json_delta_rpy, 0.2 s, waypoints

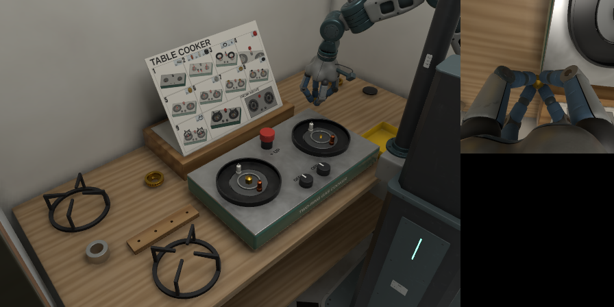R 6 505 120, 3 12 -99, -74 67 6, 12, tips 0 -15 156, 18 0 157, 0 16 157, -16 0 157. Base. Camera -986 -129 832, 52 56 -64, 72 -69 -2

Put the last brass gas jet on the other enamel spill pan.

{"arm": {"position": {"x": -45.2, "y": -42.6, "z": 16.8}, "rotation": {"roll": -0.7, "pitch": 0.0, "yaw": 0.5}, "grip": 0.00, "thumb": {"thumb_x": 0.0, "thumb_y": 10.5, "thumb_z": -5.6}, "index": {"index_x": -17.7, "index_y": 0.0, "index_z": -9.8}, "middle": {"middle_x": 0.0, "middle_y": -18.0, "middle_z": -10.0}, "ring": {"ring_x": 15.8, "ring_y": 0.0, "ring_z": -8.8}}, "base": {"forward": -0.1, "left": 0.0, "turn_left": 0.0}}
